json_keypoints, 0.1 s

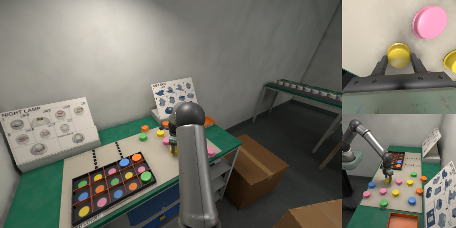R 568 -263 45, 0 0 -100, 70 -71 0, 58. Base. Camera 9 103 709, 73 -45 -52, -52 -85 0
{"arm": {"points": [567.4, -263.0, 165.4, 540.2, -235.4, 45.3, 594.9, -290.8, 45.4]}, "base": [0.0, 0.0, 0.000]}

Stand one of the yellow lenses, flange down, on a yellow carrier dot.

{"arm": {"points": [567.4, -263.0, 165.2, 542.4, -237.6, 45.2, 592.7, -288.6, 45.3]}}
